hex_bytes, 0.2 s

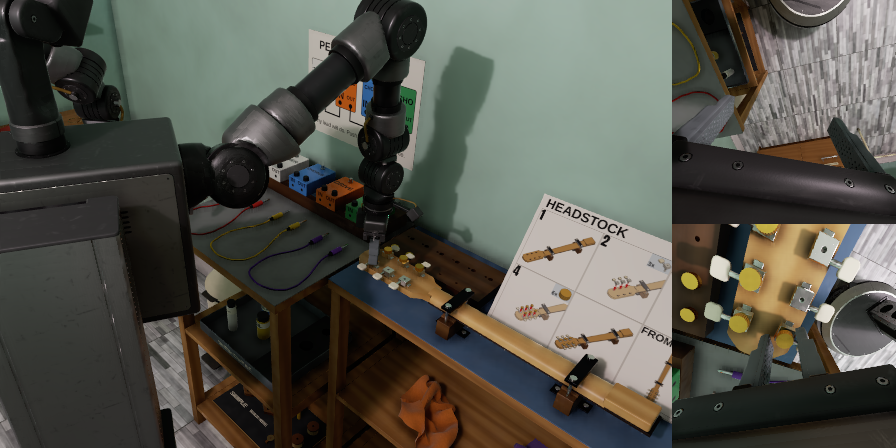R 112 735 1047, 0 100 0, -17 0 -99, 28. L -477 618 1103, 0 100 0, -94 0 -33, 110. Base. Camera 829, 2 53 85, 100 -3 0

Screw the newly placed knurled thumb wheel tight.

8017FE7FC80080324EBEE800800800800800800000800800800
